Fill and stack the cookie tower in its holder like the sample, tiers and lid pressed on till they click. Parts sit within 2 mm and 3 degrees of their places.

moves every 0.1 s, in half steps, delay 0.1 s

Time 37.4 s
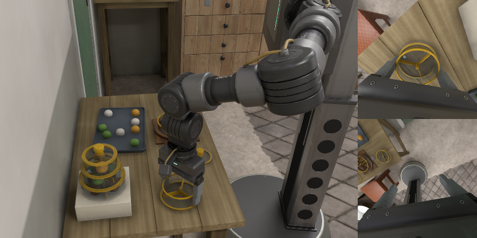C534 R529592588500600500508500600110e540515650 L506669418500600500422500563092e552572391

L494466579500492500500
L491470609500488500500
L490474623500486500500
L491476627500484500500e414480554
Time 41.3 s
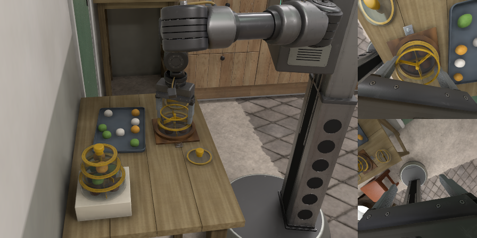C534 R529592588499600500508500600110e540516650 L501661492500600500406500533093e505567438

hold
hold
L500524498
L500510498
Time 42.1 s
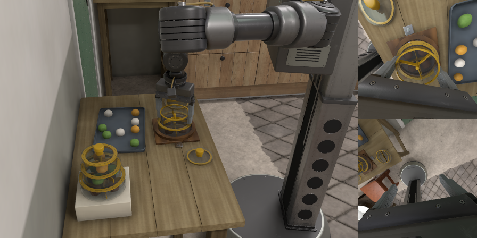C534 R529592588500600500508500600110e541516650 L501661492500600500406500533093e505567437

hold
hold
hold
hold
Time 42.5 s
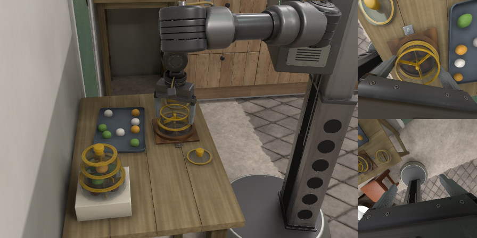C534 R529592588500600500508500600110e541515650 L501661492500600500406500533103e505567437

hold
L500484500
L500464500
L500440500e509440498
L497430497500504500460e513422497
L473448482500520500460e517438488
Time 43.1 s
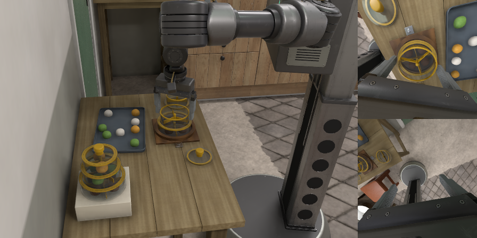C534 R529592588500600500508500600110e540515650 L501655492500600500406500533103e506562437

L447480463500538500460e518476475
L423514443500548500460e515506471
L408532434500546500462
L403544431500544500500
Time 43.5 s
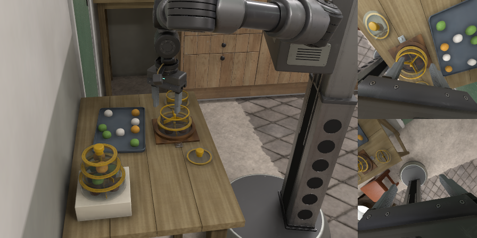C534 R529592588500600500508500600110e540515650 L492649486500600500414500551058e509555433

L408548436500542500500
L424550448500542502500
L443548460500538502500
L468534478500524502500
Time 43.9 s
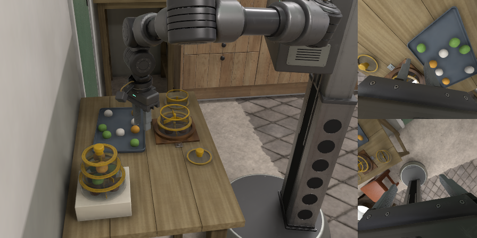C534 R529592588500600500508500600110e540515650 L475658474501600500432500573034e509560432

L486520491500512502500
hold
hold
L502500500
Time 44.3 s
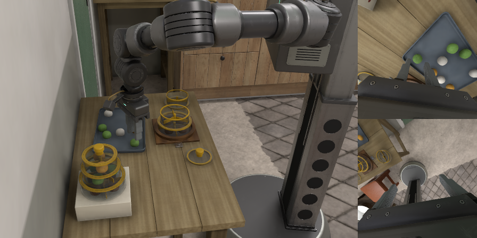C534 R529592588500600500508500600110e540515650 L471663471500600500441500581034e508563433

hold
hold
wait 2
L500512500
L498522498
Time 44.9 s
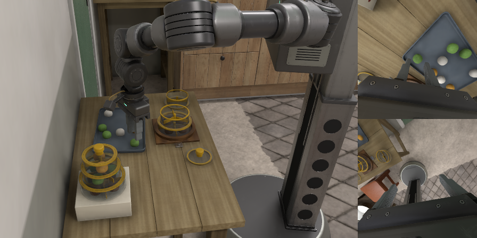C534 R529592588500600500508500600110e540515650 L471663471500600500441500581034e508564432

L498532498
L498532498500500500497
L500528500500500500496
L500518500
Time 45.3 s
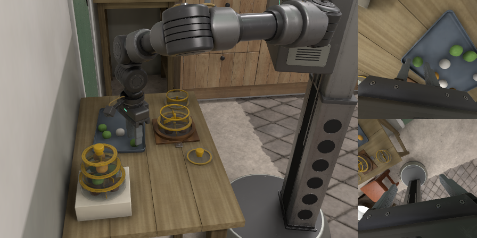C534 R529592588500600500508500600110e540515650 L471668471500600500441500581034e507567433

L500508502500500500497
hold
L500502500500500500497
L500502500
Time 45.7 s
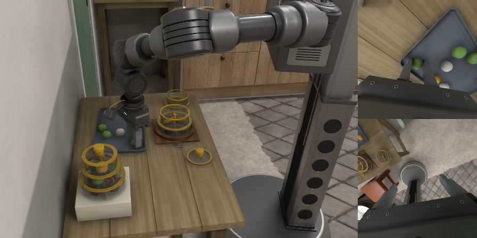C534 R529592588500600500508500600110e540515650 L471670471500600500441500581028e507568433

hold
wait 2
L500484500e502484500
L504464501e505470497
L519434515500498500500
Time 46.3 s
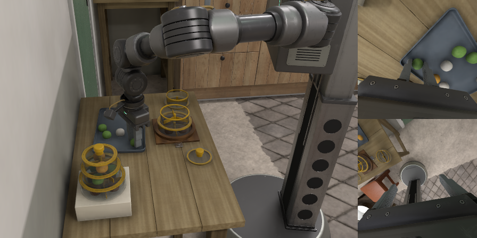C534 R529592588500600500508500600110e540515650 L471669471500600500441500581027e507568433

L542418530
L567422548500496500500
L585436560
L593452569498496498500
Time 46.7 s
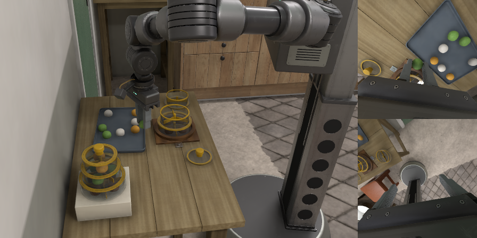C534 R529592588500600500508500600110e540515650 L480655477499600500439499580027e509559432

L598462572e491466529
L598476572500496498500e487472540
L595490569
L572512551500496498500
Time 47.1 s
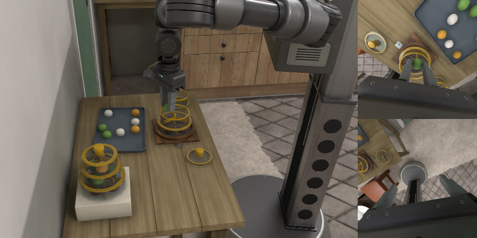C534 R529592588500600500508500600110e540515650 L498648491499600500438500578027e508552436

L544528531
L520528513
L507516506
hold
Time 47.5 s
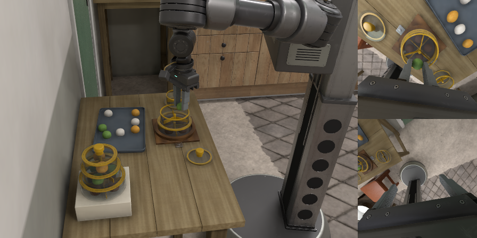C534 R529592588500600500508500600110e540515650 L506652496500600500437500577027e505554442

hold
L500498500
hold
hold
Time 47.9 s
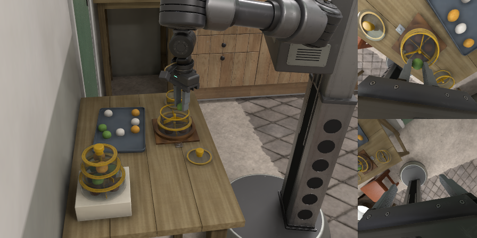C534 R529592588500600500508500600110e540515650 L506652496500600500437500577027e505555443

hold
hold
L500506500
L498514498
L498526498
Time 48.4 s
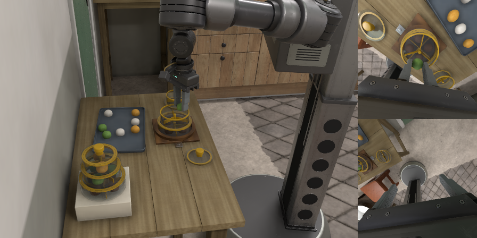C534 R529592588500600500508500600110e540515650 L506653496500600500437500577027e505556442

L498532500
L500532500
L500524500
L502514500
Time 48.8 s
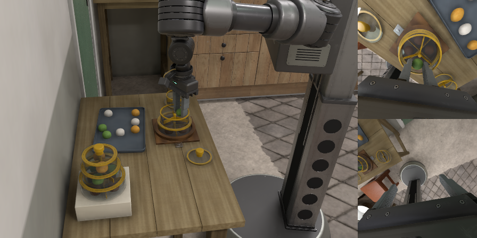C534 R529592588500600500508500600110e540515650 L506658496501600500437501577027e504560443

L500506500500500502503
L500502500
hold
hold
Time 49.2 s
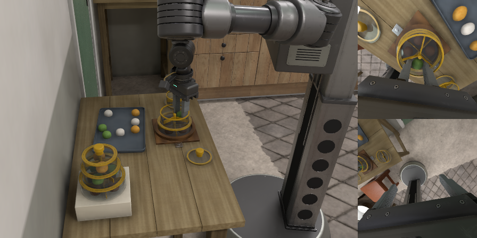C534 R529592588500600500508500600110e540515650 L506660496500600500437500578030e503561443

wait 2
L500490500
L500480500
L500470500
L500466500
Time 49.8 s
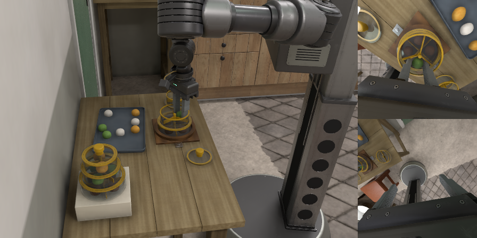C534 R529592588500600500508500600110e540515650 L506658496500600500437500577030e504560443

L500460500
L494456499500498500504
L467466490500490500500
L434484483500482500500e509484486
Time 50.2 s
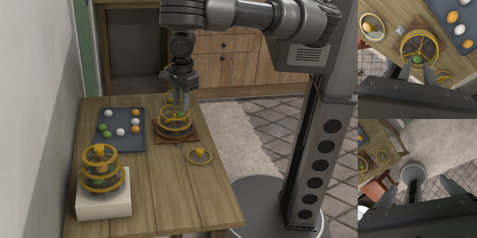C534 R529592588500600500508500600110e540515650 L505651496500600500437500577030e505555442

L404504472500474498500
L388514468500472500500
L379520464500470500500
L379520466500468500500
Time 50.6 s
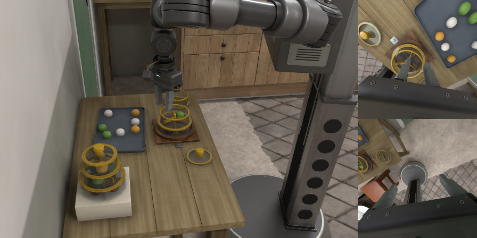C534 R529592588500600500508500600110e540515650 L490650492500600500426500567034e506554439

L379520466500468500500
L380522468500470502500e481520537
L380530468500472502500
L388534468500472502500
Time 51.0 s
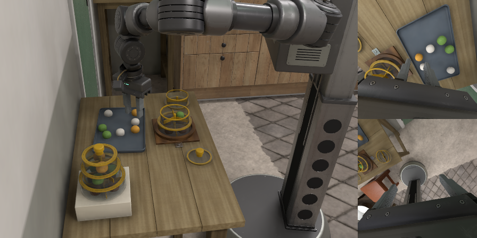C534 R529592588500600500508500600110e540515650 L466654485501600500414501550034e503559444

L411540476500474502500
L440540484500478502500
L471532491500486502500
L488516497
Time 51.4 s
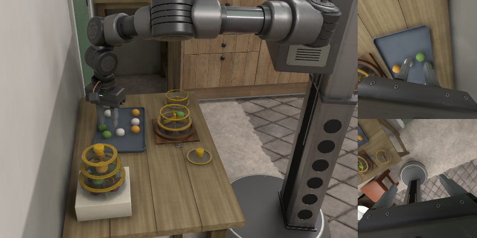C534 R528592588500600500508500600110e540515650 L449661480501600501406501535034e499567454

hold
L500500502
hold
hold
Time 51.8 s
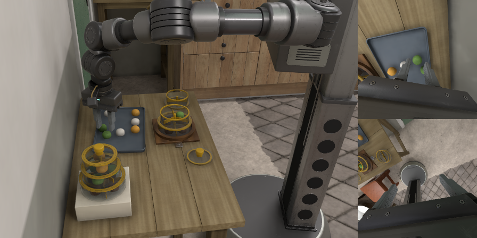C534 R529592588500600500508500600110e540515650 L447663480500600501405500532034e499569455

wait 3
L500510500
L500522502
L500532502
L500532502498500500497
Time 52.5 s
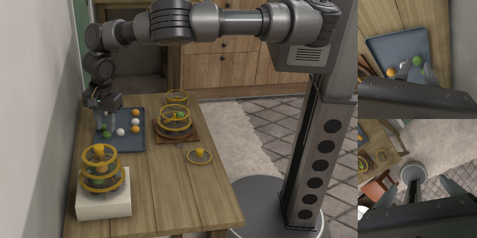C534 R529592588500600500508500600110e540515650 L447665480500600501405500532034e498570456

L502526500
L502518500
L500510498500500500497
hold
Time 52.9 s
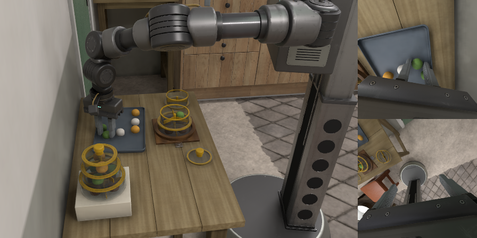C534 R529592588500600500508500600110e540515650 L447670480500600500405500532031e498573457

L500500500500500500497
hold
L500500500
hold
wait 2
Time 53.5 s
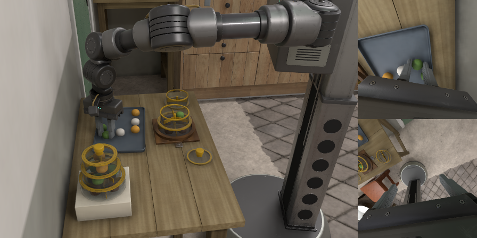C534 R529592588500600500508500600110e540515650 L447670480500600500405501532027e498574457

L500482500
L502464500
L504446501502498502500
L514444501500494500500
L544448504500488500500e517452455
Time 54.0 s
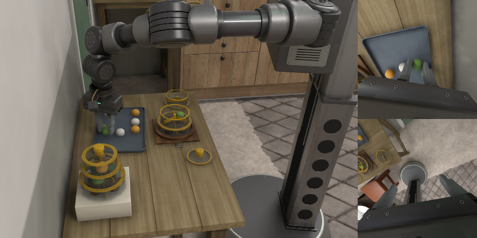C534 R529592588500600500508500600110e540515650 L447665480500600500405500532027e498570456

L578458508500480498500e523462436
L608464510500476500500e531470419
L618468513500472500500e534476422
L624472512500472500500
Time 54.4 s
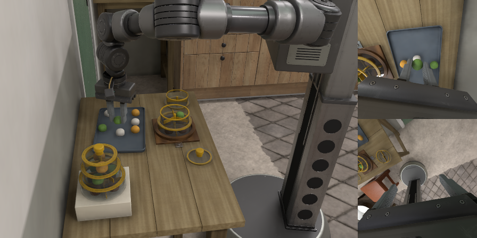C534 R528592588500600500508500600110e540515650 L460656482500600500402500521027e503563444

L624472512500470498500
L624474514500472498500e525468461
L624482514500472498500e520466474
L610494511500472498500e512482484
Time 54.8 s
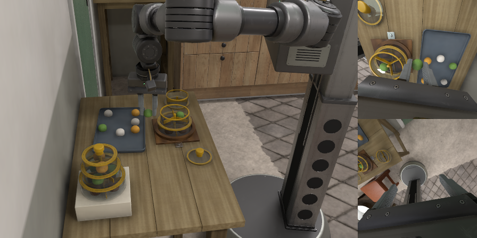C534 R529592588500600500508500600110e540515650 L486650484499600500400499500027e509556432

L590508508501472496500e505506487
L556516507501480496500e499512494
L528518504500490498500e498510502
L508512502
